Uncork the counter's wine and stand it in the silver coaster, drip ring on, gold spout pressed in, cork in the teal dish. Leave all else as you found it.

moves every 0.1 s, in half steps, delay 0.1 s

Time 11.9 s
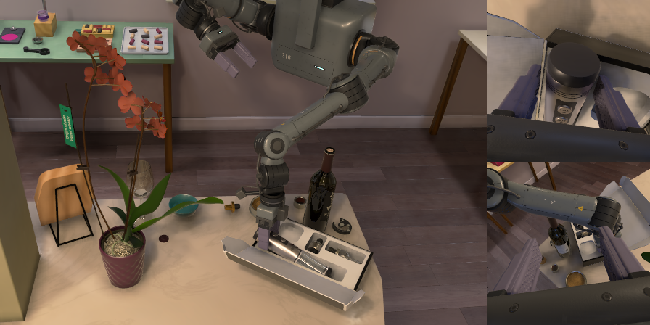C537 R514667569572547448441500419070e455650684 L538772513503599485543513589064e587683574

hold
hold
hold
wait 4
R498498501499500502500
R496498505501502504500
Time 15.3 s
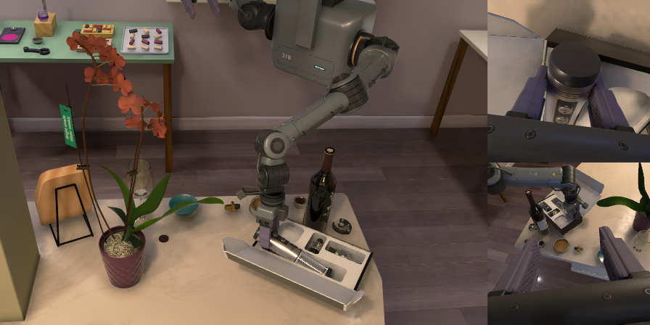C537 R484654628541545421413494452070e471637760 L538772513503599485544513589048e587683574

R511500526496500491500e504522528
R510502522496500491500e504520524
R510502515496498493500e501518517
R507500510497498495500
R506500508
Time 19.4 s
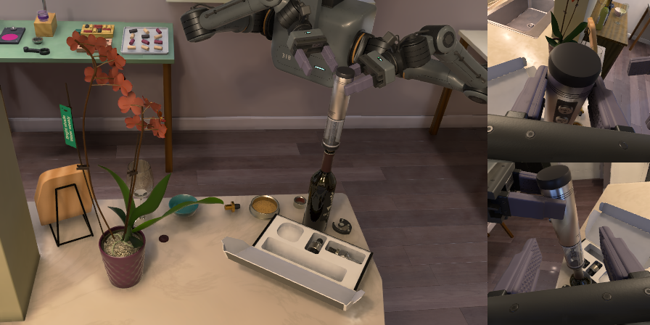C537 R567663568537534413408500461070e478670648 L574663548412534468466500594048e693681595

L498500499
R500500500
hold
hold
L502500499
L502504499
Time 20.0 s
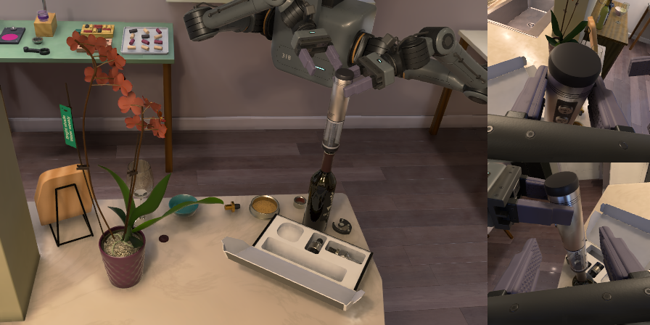C537 R568662567536534413408500462070e479669647 L574664548412535468466500594048e693681595

L502508499
L502508499
L502508499
L500508500
L500508500
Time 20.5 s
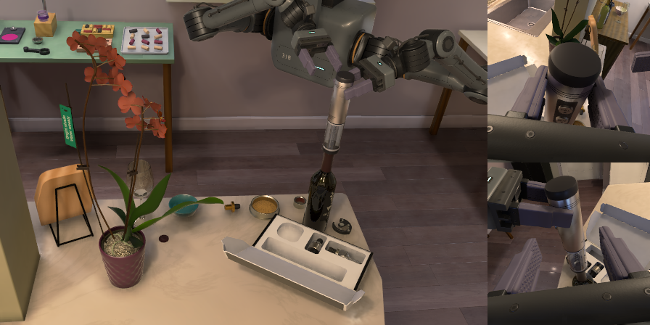C537 R568662567536534413408500462070e479669647 L574666547412534468466500594048e694682596

L500508500
L500508500
L500508500
L500508500
L500508500
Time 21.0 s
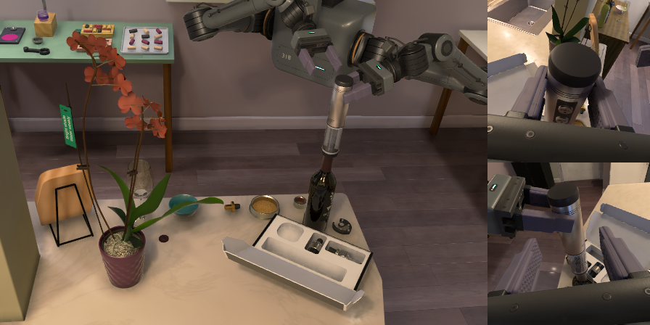C537 R568662567536534413408500462070e479669647 L574669547412534468466500594048e695683597

L500506500
hold
hold
L501502498500500500540
L501502498500500500540
L500502500500500500540
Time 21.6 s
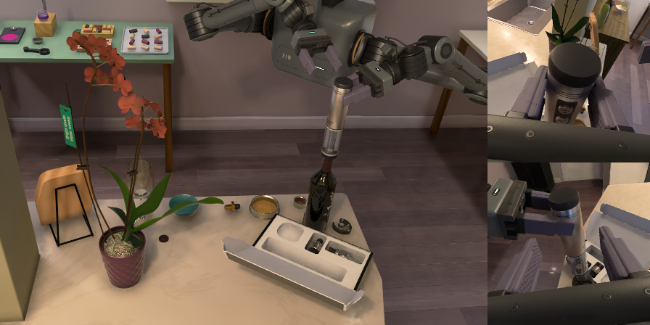C537 R568662567536534413408500462070e479669647 L574670547411534468466500594048e695683598

L500502500498500499540
L500500500498500499529
hold
hold
hold
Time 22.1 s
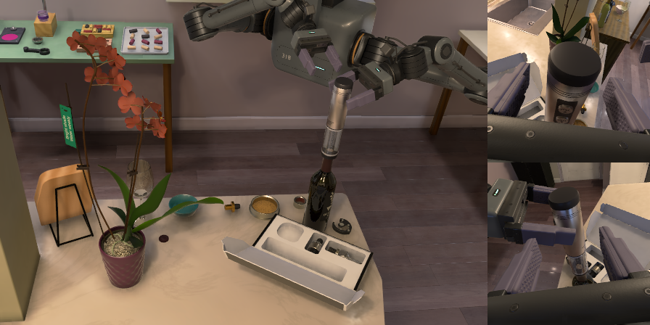C537 R568662567536534413408500462070e479669647 L574670547412534468466501594090e695683598

L502512501
L506534502499504502500
L510560503501508502500
L513580504499510504500
L515592504499512504500e524532540
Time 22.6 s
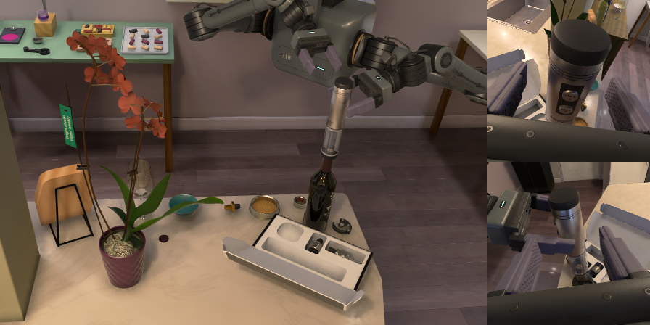C537 R568662567536534413408500462070e479669647 L576677547410533471469500595094e698686601

L515600504499514504500e519530536
R502502494 L512600501498516506500e515522529
R507504483503500503500 L508602500498518506500
R513512470505498504500 L504606501500518506500
R517512461507498504500 L501602498500518506500
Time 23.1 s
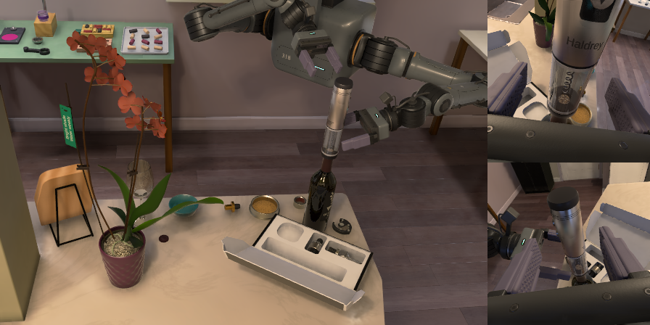C537 R569663566536535414408500462070e480669646 L579704548406529483483500599094e703692610

R519516455510498503500 L499602498500518506500
R521516454508498502500 L497602497500518506500
R519518455507500504500 L494598498498518506500
R517516461507500504500 L492590500498516506500
R516514467 L488578499499510504500
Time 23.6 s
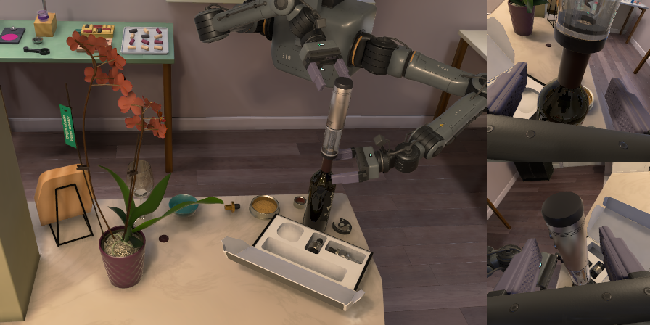C537 R574667554536543417408500460070e489668642 L578732548403523500500500600094e698691602

R513516470504500501500 L484566499499504502500
R511514474 L481552501502502501500
R510510480502500501500 L485538500
R506508487 L490524499500500500500
L496512501
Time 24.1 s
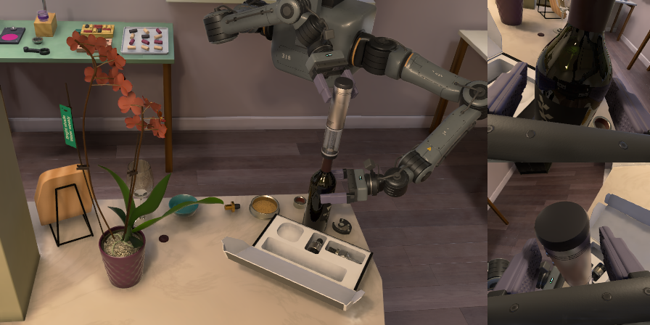C537 R577671546535546419408500460070e495667639 L574749548402521506506500600094e690692592

hold
hold
R498500499500500500460 L500500500500500500461
R498500499500500500460
R500500500500500500460
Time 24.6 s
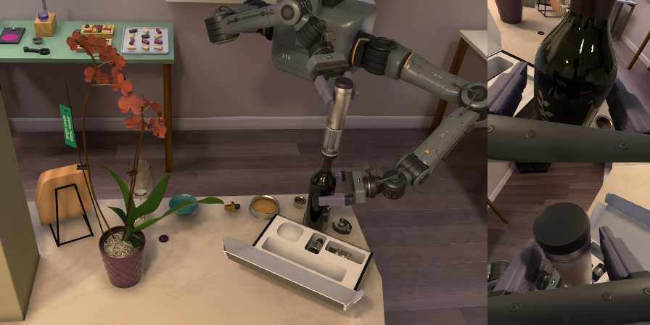C537 R578672545535547419408500460070e496667639 L574751548402521506506500600094e689692591

hold
hold
R500498500500500500460
R500500500500500500490
R500500500500500500490
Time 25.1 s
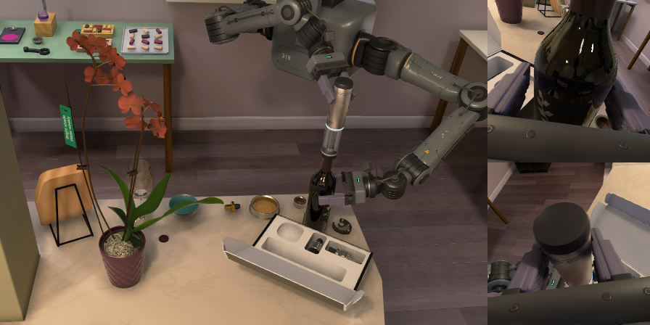C537 R578672545535547419408500460049e496667639 L574751548402521506506500600080e689692591

R500500500500500500490
hold
hold
hold
hold
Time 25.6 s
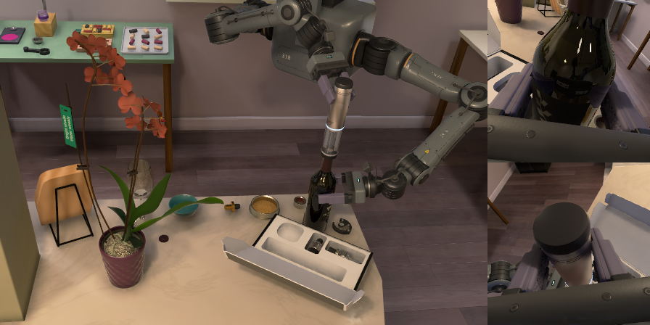C537 R578672545535546419408500460049e496667639 L574751548402521506506500600076e689692591

hold
hold
hold
hold
hold
